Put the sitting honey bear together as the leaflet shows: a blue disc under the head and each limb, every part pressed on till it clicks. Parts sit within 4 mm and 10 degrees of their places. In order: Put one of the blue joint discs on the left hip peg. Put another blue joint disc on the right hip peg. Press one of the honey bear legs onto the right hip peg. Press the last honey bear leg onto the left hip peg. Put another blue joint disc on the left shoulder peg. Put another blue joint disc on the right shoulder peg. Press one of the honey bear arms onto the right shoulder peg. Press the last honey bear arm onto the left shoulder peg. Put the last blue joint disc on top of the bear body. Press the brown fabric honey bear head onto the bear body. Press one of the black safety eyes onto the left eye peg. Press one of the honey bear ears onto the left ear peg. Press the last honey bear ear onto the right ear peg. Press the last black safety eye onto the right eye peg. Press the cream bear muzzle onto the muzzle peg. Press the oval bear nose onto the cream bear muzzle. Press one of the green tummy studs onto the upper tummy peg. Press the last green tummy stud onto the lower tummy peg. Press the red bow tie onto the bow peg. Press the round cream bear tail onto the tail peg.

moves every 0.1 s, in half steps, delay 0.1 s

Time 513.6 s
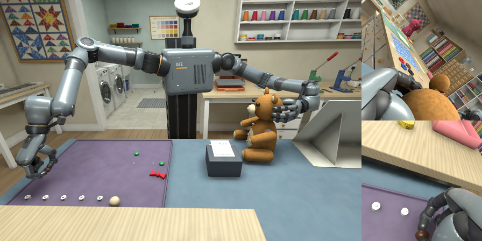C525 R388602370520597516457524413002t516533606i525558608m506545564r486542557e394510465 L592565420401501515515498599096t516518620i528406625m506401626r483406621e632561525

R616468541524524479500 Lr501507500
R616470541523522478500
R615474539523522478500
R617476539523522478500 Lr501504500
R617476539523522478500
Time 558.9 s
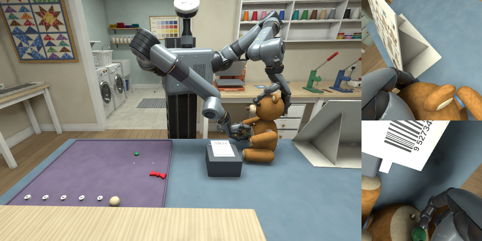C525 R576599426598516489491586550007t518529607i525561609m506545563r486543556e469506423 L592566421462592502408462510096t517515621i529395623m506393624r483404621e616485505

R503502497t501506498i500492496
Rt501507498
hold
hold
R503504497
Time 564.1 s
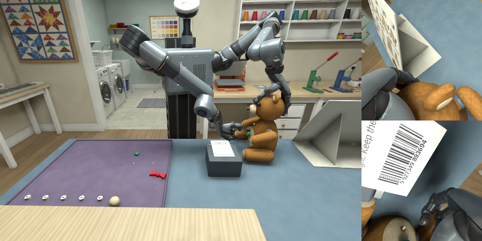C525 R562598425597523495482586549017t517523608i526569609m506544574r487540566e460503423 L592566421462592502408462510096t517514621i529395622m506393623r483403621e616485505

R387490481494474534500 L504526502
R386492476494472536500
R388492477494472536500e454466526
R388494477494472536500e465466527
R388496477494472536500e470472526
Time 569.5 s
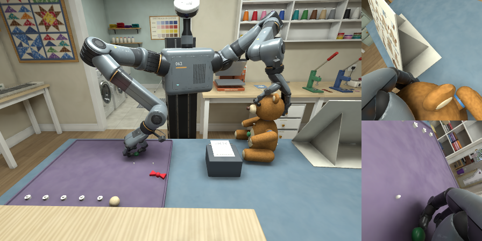C525 R447618415488594532406499466006t515529607i525560608m506544566r487541558e416512436 L592566421462592502408462510096t517514621i529395622m506393623r483403621e616485505

R503502497m500501498r500501499
hold
R503504497
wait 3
R503502497
hold
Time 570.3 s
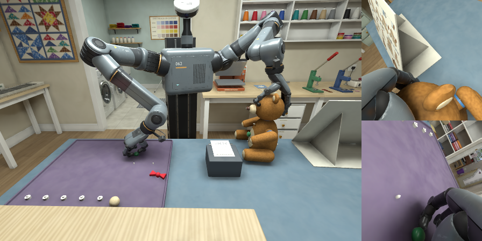C525 R447618415488594532406499466007t515529607i525560608m506545564r487542557e416512436 L592566421462592502408462510096t517513621i529395622m506393623r483403621e616485505

hold
R505474496500500500500
R510446494499498498500
R534424487492494491500
R560414481487488482500
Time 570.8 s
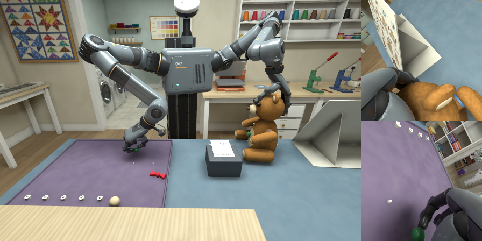C525 R449610415489595531406501465007t516529607i525560608m506545564r487542557e414509438 L592566421462592502408462510096t517513621i529395622m506393623r483403621e616485505

R581422475485484479500
R598436470483484477500e513470500
R608448466482484476500e528474487
R610458469482484476500e530482483
R613464472481482474500e533486480
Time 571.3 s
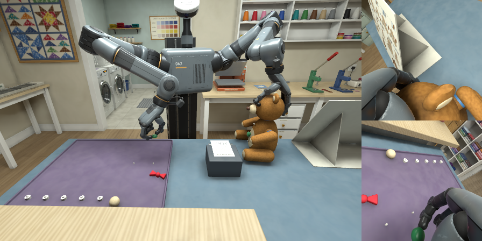C525 R474591407507599514414513450007t516529607i525560608m506545564r487542557e415501441 L592566421462592502408462510096t517513621i529395622m506393623r483403621e616485505

R614468474481482474500t504510496r500501499e534490479
R617474480480482473500e536494477
R618480484478480471500e537500476
R618482491478478468500e536506477
R619488498477478467500e537512476
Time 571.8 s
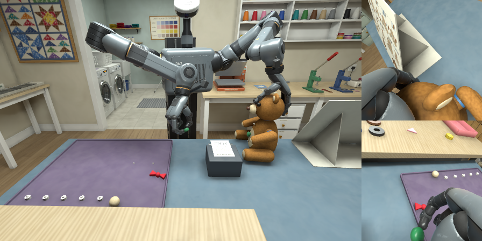C525 R506582401530595497429520432007t517529608i525560608m506545564r486543556e425499434 L592566421462592502408462510096t517513621i529395622m506393623r483403621e616485505

R620494511474478467500e539520472
R616502522473476465500e535544467
R609510533473474462500e521594463
R602518542473474462500e516644466
R595530553472474461500e517674477
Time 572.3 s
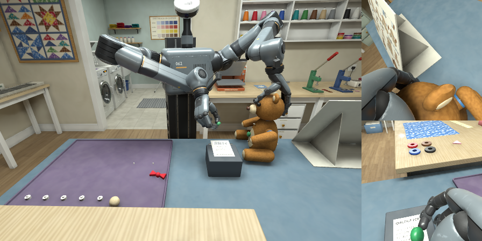C525 R538581407560579486454520414007t517529608i525560608m506545564r486543556e435510426 L592566421462592502408462510096t518513621i529395622m506393623r483403621e616485505

R591540561471474459500e521680498
R586554564469474458500e519684523
R580572560471474456500e514684551
R570588543475476464500e505672574
R563600522478480471500t500508497i499493498e500662599
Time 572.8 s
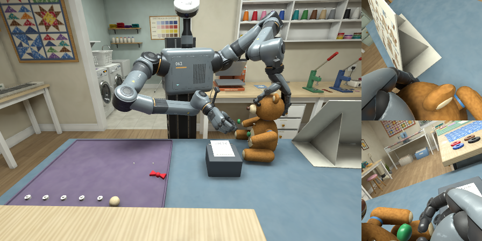C525 R562593423587547487481507402000t519536605i525553604m506545564r486543556e441557427 L592566421462592502408462510096t517513621i529395622m506393623r483403621e616485505

R547592502486488480500t499505499e501624597
R528570492494494490500t498497504i500502505m500499511r500497510e501576570
R512534492t499500503i500500504e499532533
Rt499502502
Rt500504501r500500503
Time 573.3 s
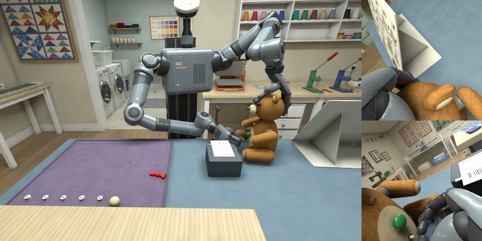C525 R571608424593535490489499401000t517537607i524552609m506543573r487540565e443584446 L592566421462592502408462510096t517513621i529395622m506393623r483403621e616485505

R503502497t500502500m500500501
R490494501t500499500i500501500e487504509
R468478509t500493501i501509500e459512529
R455466512498494510500t500485500i501517500e445506531
R458456509493486529500t500484501i502517500e451486507
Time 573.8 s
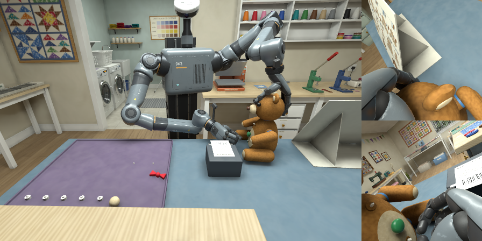C525 R567606425593536490489499401000t517537608i525554609m506544575r487540567e439585449 L592566421461592502408461510096t517514621i529395622m506393623r483403621e616485505

R472458508489478546500e473462471
R491466508487472556500t500495499e499438438
R501476507485470560500e523424422
R502480509484470561500e539418422
R502484509486470561500e548420430
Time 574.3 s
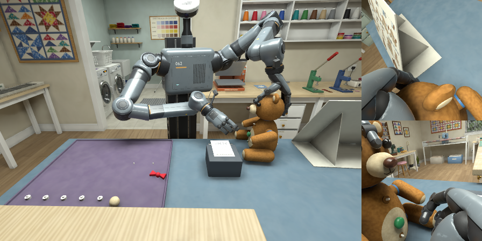C525 R559596429567574503516489402019t517522608i526571609m506544575r487540567e434573440 L592566421462592502408462510096t517513621i529395622m506393623r483403621e616485505

R505486509486470561500e562422440
R508488509486470561500e571422448
R508490509486472561500
R508494506487476553500
R508496504490480540500
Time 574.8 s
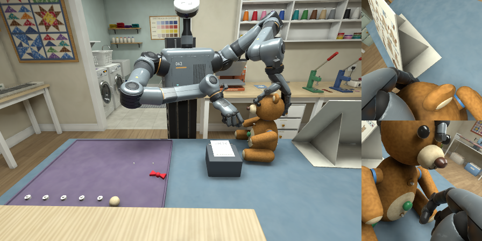C525 R558593433516599503548495412019t517522607i526571609m506544575r487540567e450552424 L592566421462592502408462510096t517513621i529395622m506393623r483403621e616485505

R506500500495488525500
R504502499499496511500
hold
hold
R503502495
hold
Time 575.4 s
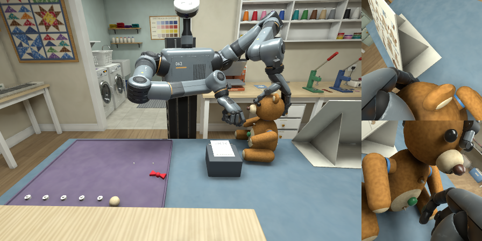C525 R558593434500600500555500416019t517522607i526571609m506544575r487540567e459546422 L592566421462592502408462510096t517513621i529395622m506393623r483403621e616485505

hold
R505504493
R506506492
hold
R505504496
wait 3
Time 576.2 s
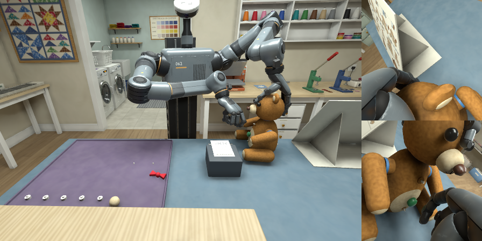C525 R558593433500600500555500416019t517522607i526571609m506544575r487540567e459547422 L592566421462592502408462510096t517514621i529395622m506393623r483403621e616485505

R506502498 L505526503 B500500498
R507502499500498500500 B500500496
R507502499 L507524505 B500500493
R507502499 L508524506502498499500 B500500490
R509502498501498502500 L508526506 B500500488
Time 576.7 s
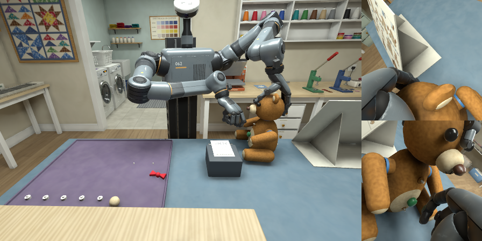C525 R558593433500600500554500416019t517522607i526571609m506544575r487540567e459547422 L592566421462592502408462510096t517514621i529395622m506393623r483403621e616485505

R511502501501496502500 L509526508501496502500 B500500486
R515502503500496500500 L511526509501496502500 B500500484
R517504504500496500500 L513526512501496502500 B500500483
R520504504500494500500 L516526515501494502500 B500500481
R522502505502494499500e517494499 L520528517501494502500 B500500480
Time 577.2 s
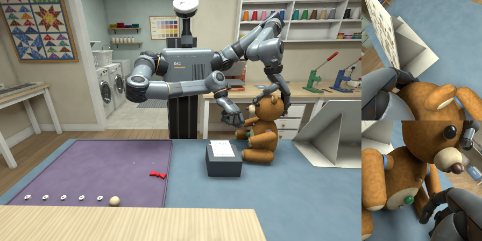C525 R556593432500600500553500415019t517522607i526571609m506544575r487540567e456547425 L590566420463593503408463512096t517513621i529394622m506392623r483402621e617486503

R525502508502492499500 L523528517501494502500 B500500479
R526504509501492502500 L525528521501492504500 B500500478
R527504511501492502500 L525528523501492504500 B500500478
R529502509500492500500 L528528524501492504500 B500500477
R530502511500492500500 L529528525501492504500 B500500477
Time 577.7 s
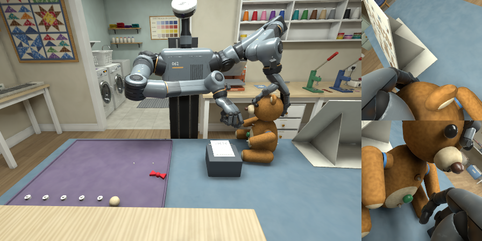C525 R555593432499600500552500415019t517522607i526571609m506544575r487540567e454546429 L589566419464593504408464513096t517513621i529394622m506392623r483402621e621490501

R530504511500492500500 L529528525501490504500 B500500476
R530504511502490499500 L529528525501490504500 B500500477
R532502510502490499500 L529528525501492504500 B500500477
R532500510500490500500 L529528525501492504500 B500500478
R530502511500492500500 L529528525501490504500 B500500479
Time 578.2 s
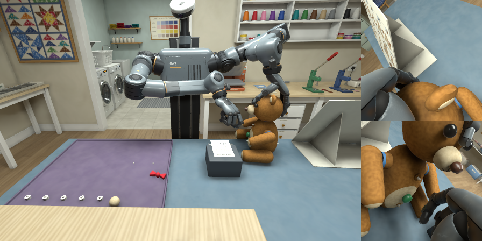C525 R555593431500600500552500414019t517522607i526571609m506544575r487540567e452546433 L589566418464593504408464513096t517513621i529394622m506392623r483402621e626498499

R530504511500492500500 L529528525501490504500 B500500480
R529504509500492500500e523492499 L528528524501492504500 B500500481
R526502509502492499500 L527528522501492504500 B500500482
R526502509502492499500 L524528522501492504500 B500500483
R524502506501494502500 L521528519501494504500e512534529 B500500485
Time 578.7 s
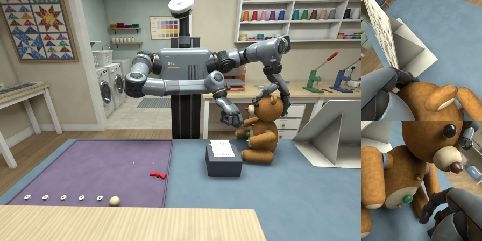C525 R556593432500600500552500415019t517522607i526571609m506544575r487540567e452545437 L590566419463593503408463512096t517513621i529394622m506392623r483402621e630511499

R524502506501494502500 L520528517503494503500 B500500488
R521502506500494500500 L519526516503494503500 B500500490
R520504504500494500500 L516526513501494504500 B500500492
R515502503 L512526511 B500500494
R513502502502496499500 L509526508501496502500 B500500497
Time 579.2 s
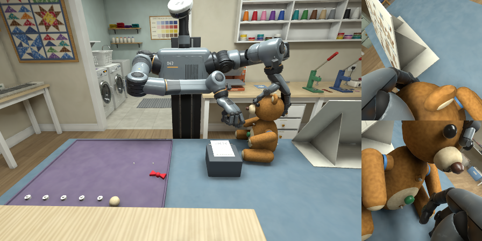C525 R557593432499600500553500415019t517522607i526571609m506544575r487540567e453545440 L591566420462593503408462511096t516513621i529394622m506392623r483402621e632519500

R510502499 L507524505
R507502499500498500500 L504524505503498500500
R506502498 L504524505503498500500
R506504498 L505524503
L505524503503498500500
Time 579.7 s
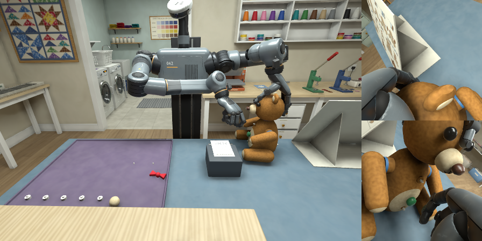C525 R558593433500600500555500416019t517522607i526571609m506544575r487540567e454545441 L592566421462592502408462511096t517514621i529395622m506392623r483403621e632522501

R506502498 L505524503
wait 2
R503502497
L504524502
L504520502
L504496502
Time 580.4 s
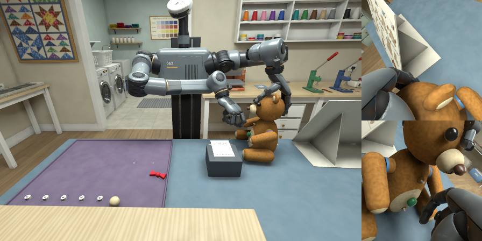C525 R559593433500600500555500416019t517522607i526571609m506544575r487540567e454545441 L592566421461592502408461510096t518514621i529395622m506393623r483403621e632523502

L506472498503504497500
L511468473502522499500
R498496501500498500500 L514474451502542499500
R504488502500490500500 L515482443502552499500
R514482501500478500500 L518490440500554500500
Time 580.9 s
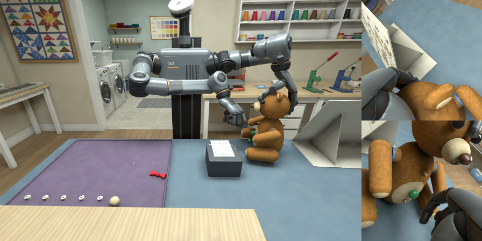C525 R560593433499600500555500417019t517522607i526571609m506544575r487540567e455545440 L595562416463592511411461524096t518512622i529394622m506392623r483402621e631519498

R531488503500462500500 L530494433505550506500
R544500502500450500500 L542496425512546514500
R549512503500446500500 L549494419515540521500
R551520501502446499500 L550494420517534523500e425414409
R552528503502446499500 L533506440510524515500e438454421
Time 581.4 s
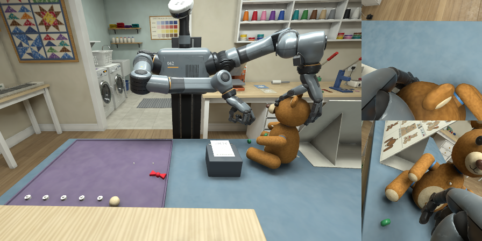C525 R569592433499600500582501442019t517522607i526571609m506544575r487540567e458542440 L604562398464586536435449556096t518511622i529393622m506392623r483402621e622500485

R556536505500444497500 L514532470504512507500e468488453
R555546506499442498500 L506528492e490500482
R551552507500444500500e561484514 L504512505e499502496
R541550502502456499500e554480514
R526544496500472497500e539486512
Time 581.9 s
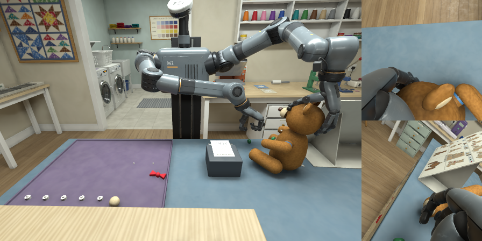C525 R583603434499600500600501492019t517522607i526571609m506544575r487540567e471540442 L608565390463582544445442561096t518512621i529394622m506392623r483403621e613494473

R513530497500484497500e522494507
hold
L501512502
hold
hold
